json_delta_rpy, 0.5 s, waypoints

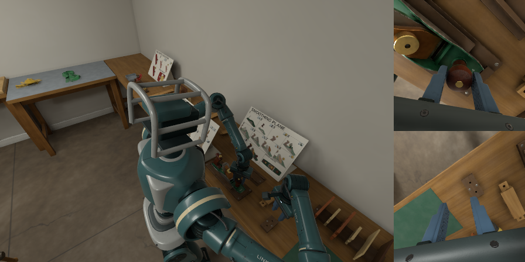R 370 -265 1069, -1 1 -100, 20 98 1, 35. L 396 12 920, 0 0 -100, 57 -82 0, 39. Base. Camera -92 -459 1826, 33 69 -65, 90 -43 0

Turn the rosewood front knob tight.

{"right": {"position": {"x": -0.1, "y": 0.0, "z": 0.1}}, "left": {"position": {"x": 0.1, "y": -0.4, "z": -0.1}, "rotation": {"roll": 0.1, "pitch": 0.0, "yaw": -64.1}, "grip": 0.28}, "base": {"forward": 0.0, "left": 0.1, "turn_left": 0.0}}
